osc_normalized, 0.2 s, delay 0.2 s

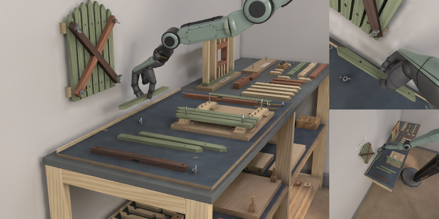R 831 70 100, 0 0 -100, 99 -10 0, 24, tips 19 34 149, 31 77 150, 8 77 150, -13 52 68. Base. Camera -33 1626 580, 43 -86 -29, -90 -44 -2

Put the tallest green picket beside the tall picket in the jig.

[-0.047, -0.011, 0.015, 0.000, 0.000, 0.000, 0.84, 0.000, 0.000, 0.000, 0.000, 0.000, 0.000, 0.000, 0.000, 0.000, 0.000, 0.000, 0.000, 0.000, 0.000, 0.000]
